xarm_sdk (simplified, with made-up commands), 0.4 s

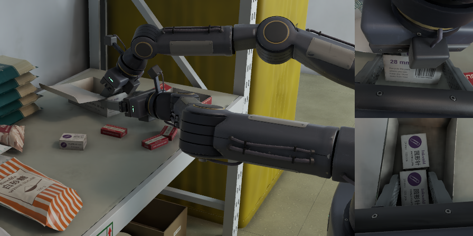R 816 -116 23, 56 -7 -82, -11 -99 1, 45. L 770 -107 40, 95 -27 -15, -27 -96 0, 91. Camera 38 1147 584, 38 -84 -38, -91 -42 4
right.set_servo_cartesian([815.8, -115.6, 23.0, 179.2, -34.5, -5.7])
right.set_gripper_position(351)
left.set_servo_cartesian([769.6, -106.7, 40.4, -179.4, -81.2, -16.3])
left.set_gripper_position(701)

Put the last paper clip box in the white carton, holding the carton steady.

right.set_servo_cartesian([811.3, -109.5, 88.4, 179.3, -34.6, -5.3])
right.set_gripper_position(436)
left.set_servo_cartesian([769.7, -106.7, 40.5, -179.0, -81.2, -16.7])
left.set_gripper_position(687)
